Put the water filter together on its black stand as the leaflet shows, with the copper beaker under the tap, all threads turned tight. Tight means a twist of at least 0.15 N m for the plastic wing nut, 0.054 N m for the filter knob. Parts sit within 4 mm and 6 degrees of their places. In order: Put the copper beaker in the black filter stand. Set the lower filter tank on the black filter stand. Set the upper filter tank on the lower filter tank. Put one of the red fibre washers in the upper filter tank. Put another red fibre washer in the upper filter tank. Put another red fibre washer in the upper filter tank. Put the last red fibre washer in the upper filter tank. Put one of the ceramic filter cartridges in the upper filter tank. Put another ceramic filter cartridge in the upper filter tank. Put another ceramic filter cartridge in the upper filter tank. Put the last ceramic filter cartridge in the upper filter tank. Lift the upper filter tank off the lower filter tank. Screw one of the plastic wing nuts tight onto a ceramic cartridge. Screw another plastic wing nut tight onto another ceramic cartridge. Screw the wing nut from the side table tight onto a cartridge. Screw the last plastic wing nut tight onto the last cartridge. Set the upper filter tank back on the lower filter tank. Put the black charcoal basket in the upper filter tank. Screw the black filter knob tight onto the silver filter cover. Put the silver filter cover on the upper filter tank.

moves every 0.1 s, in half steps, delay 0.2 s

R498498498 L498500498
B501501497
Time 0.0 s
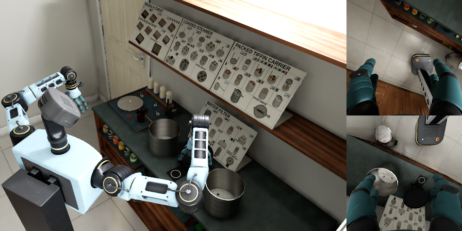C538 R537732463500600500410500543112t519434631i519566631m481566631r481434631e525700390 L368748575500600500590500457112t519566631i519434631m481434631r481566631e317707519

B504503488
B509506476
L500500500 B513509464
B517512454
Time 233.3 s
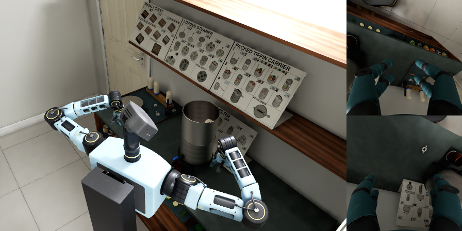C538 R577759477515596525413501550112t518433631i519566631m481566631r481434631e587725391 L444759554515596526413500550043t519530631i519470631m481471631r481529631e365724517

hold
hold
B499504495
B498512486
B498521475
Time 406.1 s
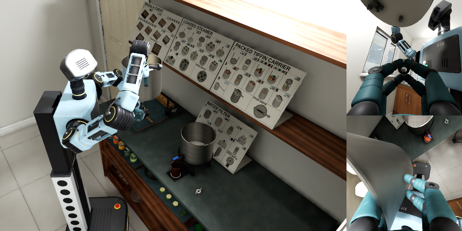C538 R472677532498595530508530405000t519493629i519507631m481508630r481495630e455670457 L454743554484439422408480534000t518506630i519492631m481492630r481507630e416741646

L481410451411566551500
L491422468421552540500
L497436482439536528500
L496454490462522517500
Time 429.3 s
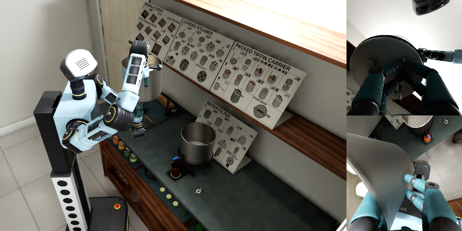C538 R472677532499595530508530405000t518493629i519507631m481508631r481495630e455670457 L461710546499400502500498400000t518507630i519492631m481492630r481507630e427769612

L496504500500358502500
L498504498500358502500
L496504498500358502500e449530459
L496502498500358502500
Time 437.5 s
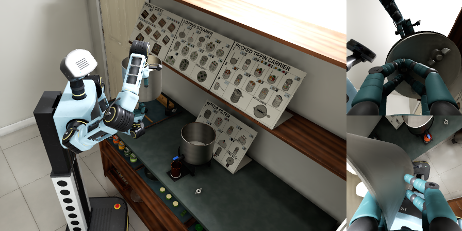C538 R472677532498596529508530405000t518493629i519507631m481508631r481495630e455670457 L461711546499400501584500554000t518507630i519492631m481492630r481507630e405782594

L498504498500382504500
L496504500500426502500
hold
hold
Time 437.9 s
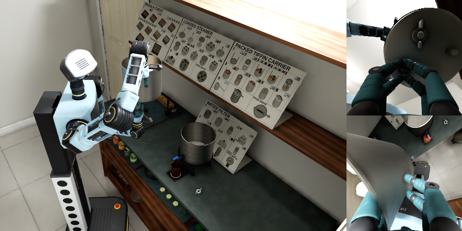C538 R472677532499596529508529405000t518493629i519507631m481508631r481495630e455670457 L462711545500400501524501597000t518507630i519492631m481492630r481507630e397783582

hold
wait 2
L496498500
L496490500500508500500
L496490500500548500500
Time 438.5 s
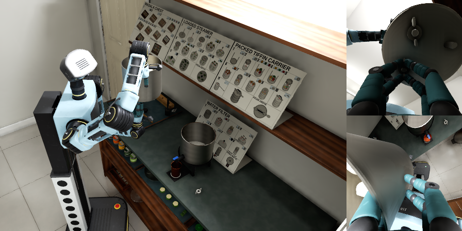C538 R472677532499596529508529405000t518493629i519507631m481508631r481495630e455670457 L462711546499400501517501599000t518507630i519492631m481492630r481507630e396782580

L496494500500596500500t500487494m500522487
L496498500502632498500
L496498500502646498500
L498498500502650498500e560486576
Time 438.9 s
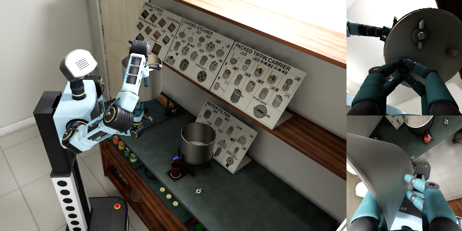C538 R472677532498595530508530405000t518493629i519507631m481508631r481495630e455670457 L461709545500400502538501592000t518507630i519492631m481492630r481507630e398783583

L496498500500650498500
L496498500500650498500
L496500500500650498500
L496498500502650498500e562468558
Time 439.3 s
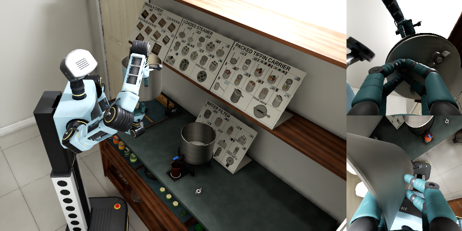C538 R472677532498595531508531405000t518493629i519507631m481508631r481495630e455670457 L462709546500400501595500530000t518507631i519493631m481492630r481507630e407781596

L496498500500650498500
L496498500500650498500
L496498498500650498500
L496498498500650496500
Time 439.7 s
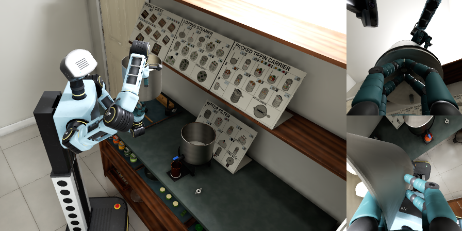C538 R472677532498595531508531405000t518493629i519507631m481508631r481495630e455670457 L461709546500400501584500446000t518507631i519493631m481492630r481507630e416776606

L496498498500650496500e553458530
L496498498500650498500
L496498500500650498500
L496498500500650498500
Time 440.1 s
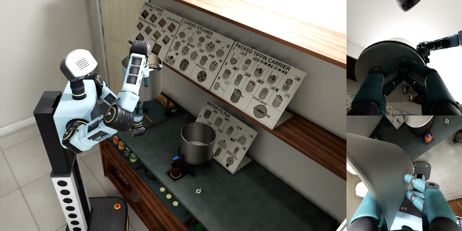C538 R472677532498595531508531405000t518493629i519507631m481508631r481495630e455670457 L461709546500400501512499401000t518507631i519493631m481492630r481507630e425770612

L496498500500650498500e546460517
L496498498500652498500
L496498498500652498500
L496498498500650498500
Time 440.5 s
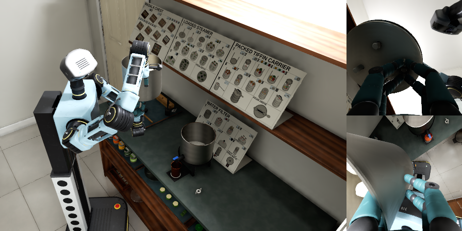C538 R472677532498595531508531405000t518493629i519507631m481508631r481495630e455670457 L462709546500400501431499428000t518507631i519493631m481492630r481507630e432764615

L496498498500650498500e536458507
L496498498500650498500
L496498498500652498500
L496498500500650498500
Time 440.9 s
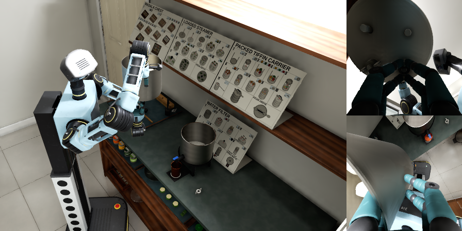C538 R472677532498595531508531405000t518493629i519507631m481508631r481495630e455670457 L462709546500400501400500507000t518507631i519493631m481492630r481507630e438757617

L496498500500642498500e528462501
L496498500500602498500
hold
hold
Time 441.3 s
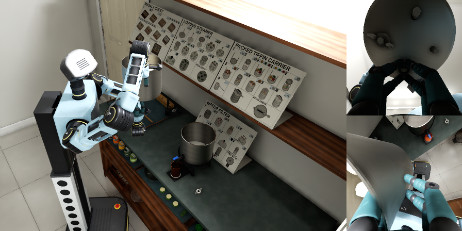C538 R472677532498595531508531405000t518493629i519507631m481508631r481495630e455670457 L462709546500400501442501581000t518507631i519493631m481492630r481507630e443751618

L494498498500504500500
hold
hold
L496508498
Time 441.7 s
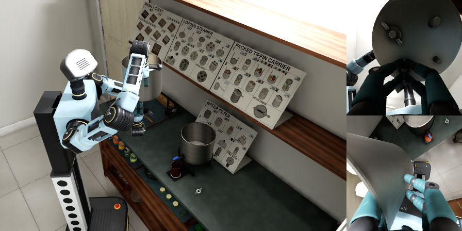C538 R472677532498595531508531405000t518493629i519507631m481508631r481495630e455670457 L462709546500400501463501593000t518507631i519493631m481492630r481507630e445749618

L496514498500492500500
L496516498500458500500
L496510500500416500500
L496508500502384500500
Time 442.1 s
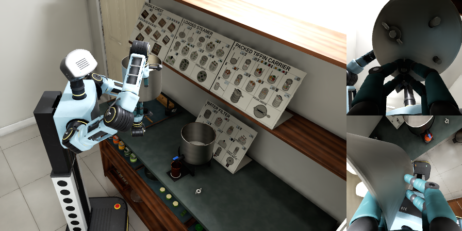C538 R472677532498595530508530405000t518493629i519507631m481508631r481495630e455670457 L462710546500400502462501593000t518507631i519493631m481492630r481507630e445749617

L496506500502370502500e474532499
L496506500500366502500
L496504500500366502500
L496504500500364502500
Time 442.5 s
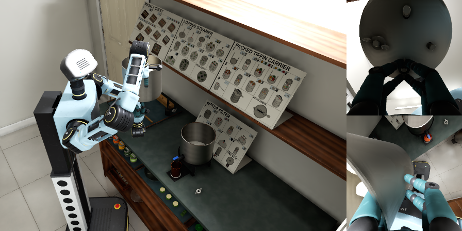C538 R472677532499596530508530405000t518493629i519507631m481508631r481495630e455670457 L462711546500400501419501559000t518507631i519493631m481492630r481507630e441754617

L496504498500364502500e470532493
L496506498500366502500
L496506498502366502500
L496506498502366502500
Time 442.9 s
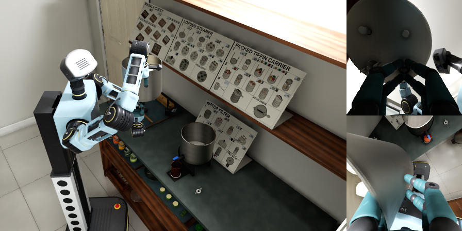C538 R472677532499596530508530405000t518493629i519507631m481508631r481495630e455670457 L462711546500400502401500485000t518507631i519493631m481492630r481507630e436759616

L496506500502366502500
L496506500500366502500e464534485
L496506500500368502500
L496506500500380502500
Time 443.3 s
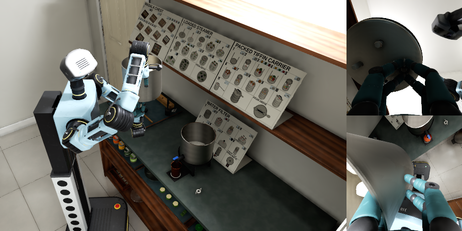C538 R472677532499596530508530405000t518493629i519507631m481508631r481495630e455670457 L461711545500400502440499420000t518507631i519493631m481492630r481507630e431765615

L498504498502394502500
L496504500502406502500t500486493i500522488
L496506500500410502500
L496506500500412502500e472520483
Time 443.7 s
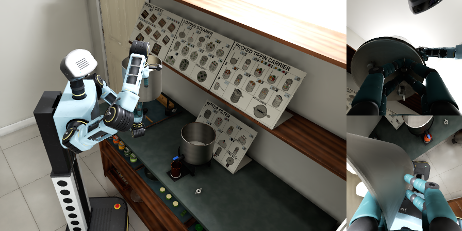C538 R472677532499596530508530405000t518493629i519507631m481508631r481495630e455670457 L462711546499400502506498400000t518507631i519493631m481492630r481507630e425770612

L496506500500412502500
L496504498500412502500
L496504498500412502500
L496504500500412502500
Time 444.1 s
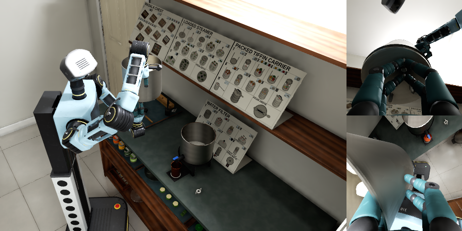C538 R472677532499596530508530405000t518493629i519507631m481508631r481495630e455670457 L462710546499400501554499416000t518507631i519492631m481492630r481507630e420774609

L496506500500412502500
L496506500500412502500
L496506500500412502500e471516473
L496504500500412502500
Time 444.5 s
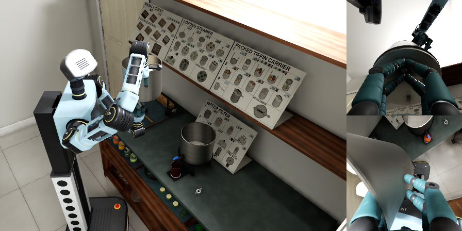C538 R472677532499596530508530405000t518493629i519507631m481508631r481495630e455670457 L462710546500400501588499453000t518507631i519492631m481492630r481507630e415777604

L496504500500412500500
L496504500500412500500
L496506498500412502500
L496506498500412502500
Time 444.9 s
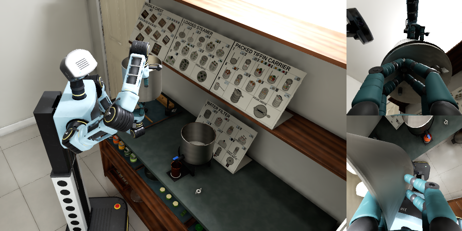C538 R472677532499596530508530405000t518493629i519507631m481508631r481495630e455670457 L462710546500400501600500501000t518507631i519492631m481492630r481507630e410780599

L496504500500412502500
L496504500500412502500
L496504500500412502500
L496506500500412502500e471504461
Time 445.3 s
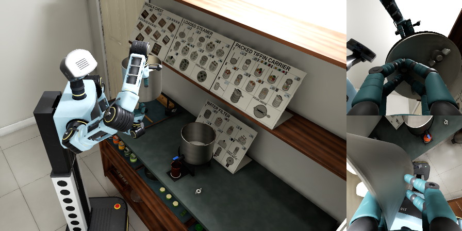C538 R472677532499596529508529405000t518493629i519507631m481508631r481495630e455670457 L461710545499400501587500550000t518507631i519492631m481492630r481507630e404782593

L496504500500412502500
L496504500500412502500
L496504500500418502500
L496506500500440500500
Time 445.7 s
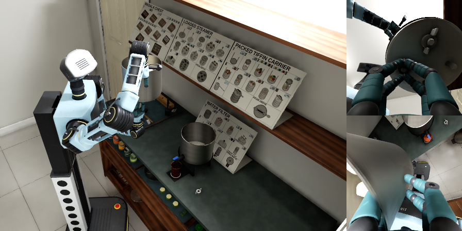C538 R472677532499596530508530405000t518493629i519507631m481508631r481495630e455670457 L461710546500400501552501586000t518507631i519492631m481492630r481507630e399783586

hold
L498504500500488500500
L498504500
hold
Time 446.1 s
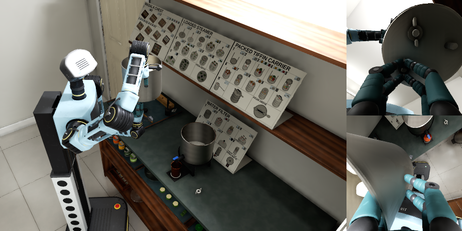C538 R472677532499596530508530405000t518493629i519507631m481508631r481495630e455670457 L461710545499400501517501599000t518507631i519492631m481492630r481507630e395782580

hold
L496496500
L496490500502508500500
L496490500502548500500
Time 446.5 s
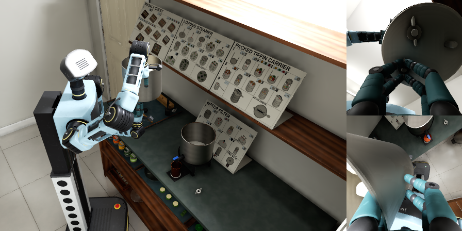C538 R472677532499596529508529405000t518493629i519507631m481508631r481495630e455670457 L462710545500400502516501599000t518507631i519492631m481492630r481507630e395782579

L496494500500596498500
L496498500500632498500e550498573
L496498500500646498500
L496498500502650498500
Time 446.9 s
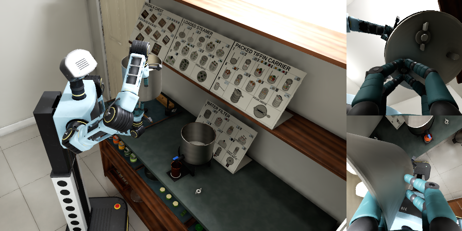C538 R472676532498595531508531405000t518493629i519507631m481508631r481495630e455670457 L461709545500400501547501588000t518507631i519492631m481492630r481507630e398783583

L496498500502650498500
L496498500502650498500
L496498500500650498500
L496498500500650498500e560468558
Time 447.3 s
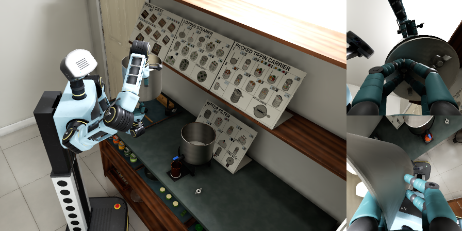C538 R472677532498595531508531405000t518493629i519507631m481508631r481495630e455670457 L462709546500400501598500521000t518507631i519492631m481492630r481507630e407781595

L496498500500650498500
L496498500502650498500
L496498500500650498500
L496498498500652498500
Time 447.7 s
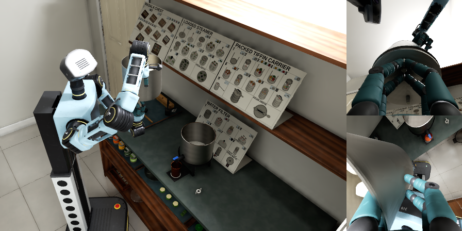C538 R472677532498595531508531405000t518493629i519507631m481508631r481495630e455670457 L462709546500400501578499438000t518507631i519492631m481492630r481507630e416776605

L496498498500652498500e553460530
L496498498500650498500
L496498500500650498500
L496498500500650498500
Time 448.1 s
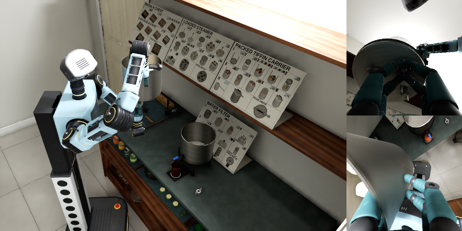C538 R472677532498595531508531405000t518493629i519507631m481508631r481495630e455670457 L461709546500400501501499400000t518507631i519492631m481492630r481507630e424770612

L496498498500652498500e546458515
L496498498500652498500
L496498498500650498500
L496498498500650498500
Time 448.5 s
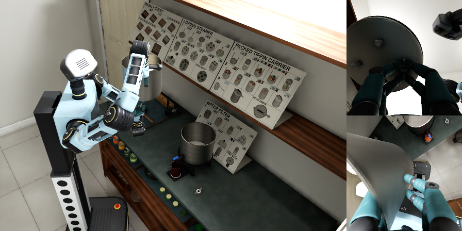C538 R472677532498595531508531405000t518493629i519507631m481508631r481495630e455670457 L462709546500400501424499436000t518507631i519492631m481492630r481507630e432764616

L496498498500650498500e536460505
L496498498500652498500
L496498500500652498500
L496498500500652498500e532460501
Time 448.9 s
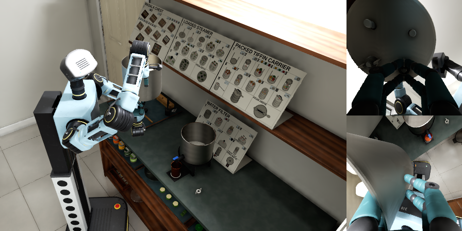C538 R472677532498595531508531405000t518493629i519507631m481508631r481495630e455670457 L462709546500400501402500518000t518507631i519492631m481492630r481507630e438757617

L496498500500642498500
L496498498500602498500
hold
L494498498500518500500
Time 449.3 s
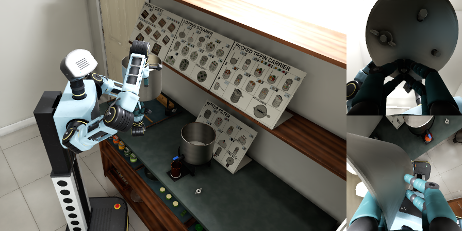C538 R472677532498595531508531405000t518493629i519507631m481508631r481495630e455670457 L462709546500400501449501586000t518507631i519492631m481492630r481507630e443750618

hold
hold
hold
L496506500
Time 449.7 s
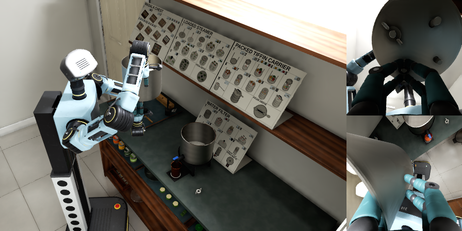C538 R472677532498595531508531405000t518493629i519507631m481508631r481495630e455670457 L462709546500400501463501593000t518507631i519492631m481492630r481507630e445749618

L496512500500496500500
L496512498500472500500
L496508498500444500500
L496504498502422500500e486518500
L496504500502412500500
